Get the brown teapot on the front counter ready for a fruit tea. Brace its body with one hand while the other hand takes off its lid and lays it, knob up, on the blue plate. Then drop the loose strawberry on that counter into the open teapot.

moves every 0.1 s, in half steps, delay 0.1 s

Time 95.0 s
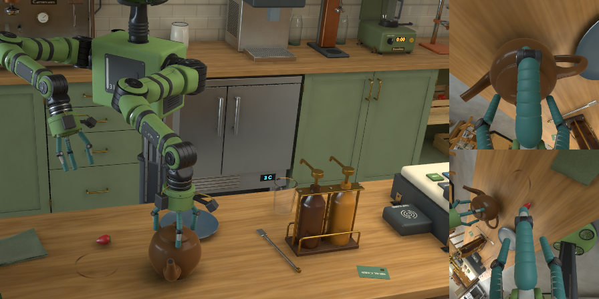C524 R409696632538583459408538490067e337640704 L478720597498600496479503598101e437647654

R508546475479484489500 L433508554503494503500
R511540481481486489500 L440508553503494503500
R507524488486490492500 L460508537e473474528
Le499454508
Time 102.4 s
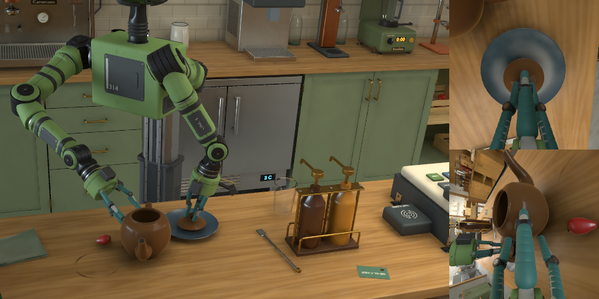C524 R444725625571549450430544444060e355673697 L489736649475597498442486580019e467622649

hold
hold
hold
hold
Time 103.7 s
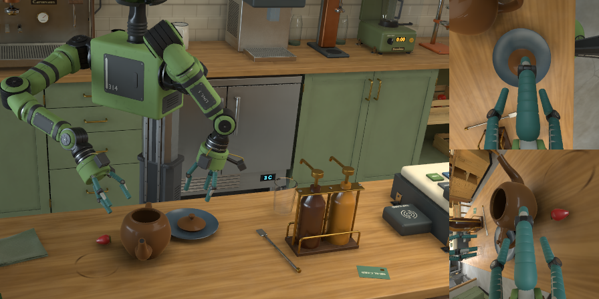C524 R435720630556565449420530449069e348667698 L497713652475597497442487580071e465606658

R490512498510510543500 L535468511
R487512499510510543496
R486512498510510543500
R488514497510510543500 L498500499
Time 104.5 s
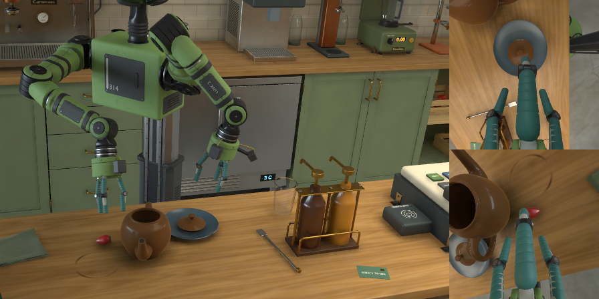C524 R432724629512588454409491459062e365656690 L501709653475597498442487580071e467603660

R490538487505506524500
R493544482
R496534485
hold
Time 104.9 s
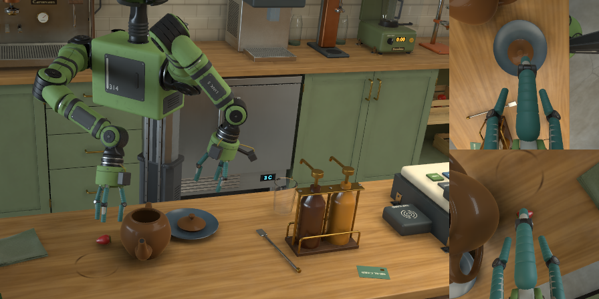C524 R430732626498590457410479462062e376658688 L501709653475597498442487580071e467604660

R501502498
hold
hold
R498518488499506497494
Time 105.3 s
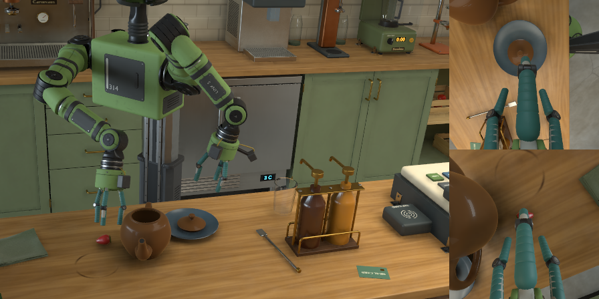C524 R430732625498590456410480462062e377658688 L501709653475597498442487580071e467604660

R499534478500510496488
R499548471
R500546474
R500538480
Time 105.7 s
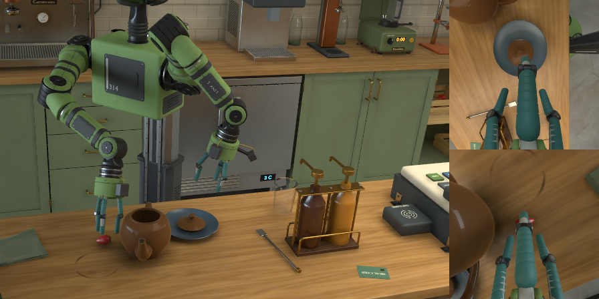C524 R430739621498590457408481466050e381664689 L501709653475597498442487580071e467604660

R499528487
R499516493
L500500500
hold
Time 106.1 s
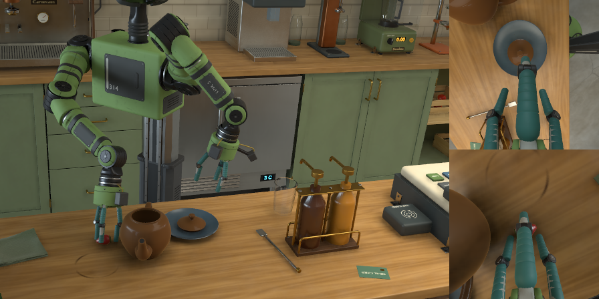C524 R430742620498590456408481466050e383666689 L501709653475597498442487580071e467604660

R499504497501500498491
hold
R502506496
hold
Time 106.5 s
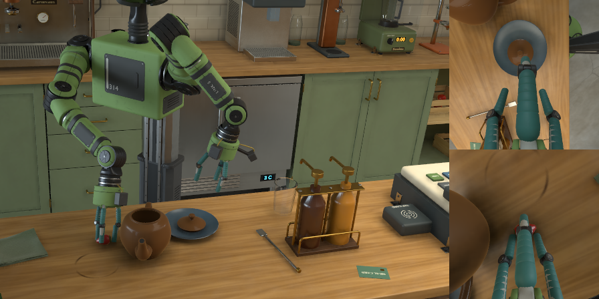C524 R430742620498590457408482466042e383666689 L501709653475597498442487580071e467604660

R501504498498500499494
R502506496
hold
hold
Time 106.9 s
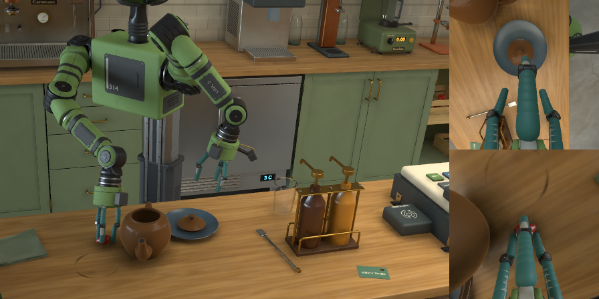C524 R430742620498590456408481466036e383667689 L501709653475597498442487580071e467604660

R502506496501500498488
hold
hold
hold
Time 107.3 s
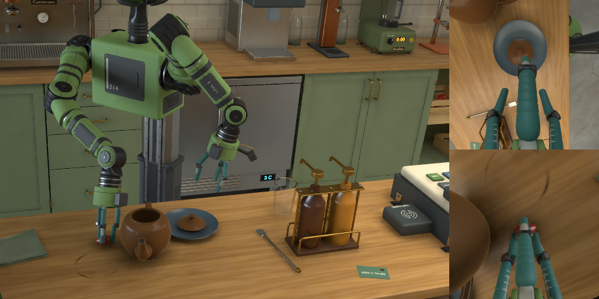C524 R430743619498590457408482466030e383667689 L501709653475597498442487580071e467604660

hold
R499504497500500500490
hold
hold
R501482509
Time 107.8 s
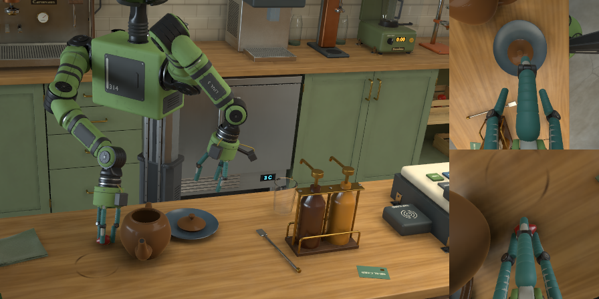C524 R430743619499590457408482466030e383667689 L501709653475597498442487580071e467604660

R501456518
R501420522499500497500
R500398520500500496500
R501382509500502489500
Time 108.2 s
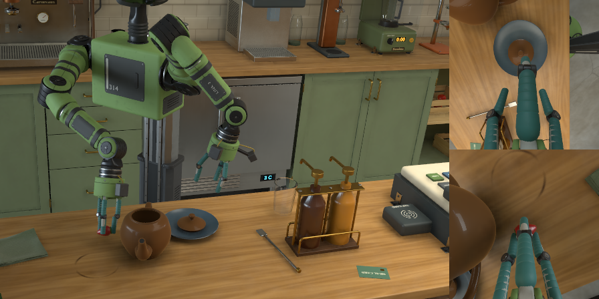C524 R430731622500590456407483466031e377659688 L501709653475597498442487580071e467604660

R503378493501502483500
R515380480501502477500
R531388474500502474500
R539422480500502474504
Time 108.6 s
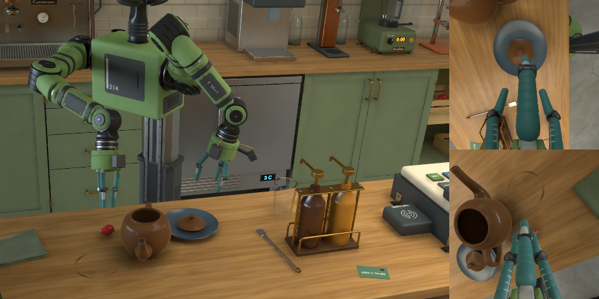C524 R432710620511589456406495467020e372649688 L501709653475597498442487580071e467604660

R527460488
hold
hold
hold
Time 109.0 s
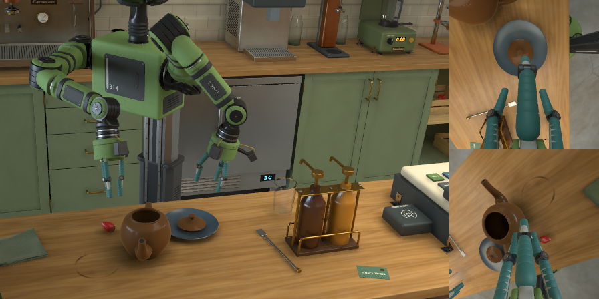C524 R436705619516589457405502468024e373648688 L501709653475597498442487580071e467604660

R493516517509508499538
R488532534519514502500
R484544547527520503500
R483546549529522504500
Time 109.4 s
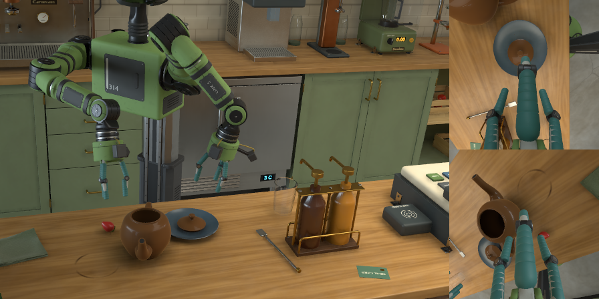C524 R434709623513592464403504475062e373649688 L501709653475597498442487580071e467604660

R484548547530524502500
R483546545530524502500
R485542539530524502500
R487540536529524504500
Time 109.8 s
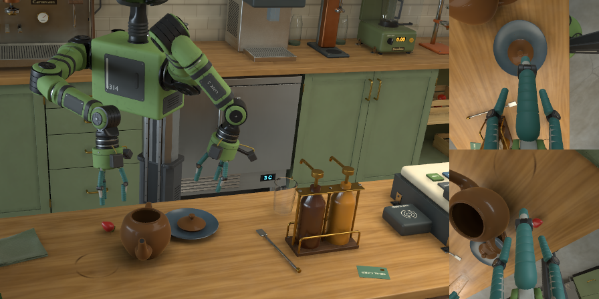C524 R431717631507598479401506490062e374653688 L501709653475597498442487580071e467604660

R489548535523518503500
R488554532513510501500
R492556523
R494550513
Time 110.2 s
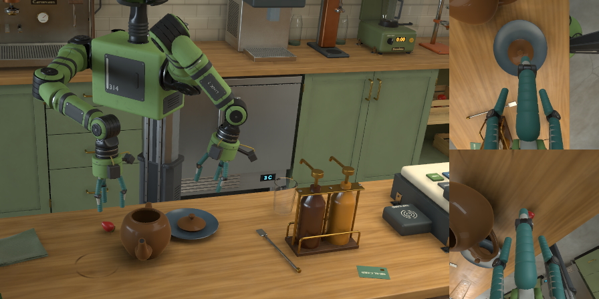C524 R429727637505599489400505499062e374657688 L501709653475597498442487580071e467604660

R498532504
R500516500
hold
hold
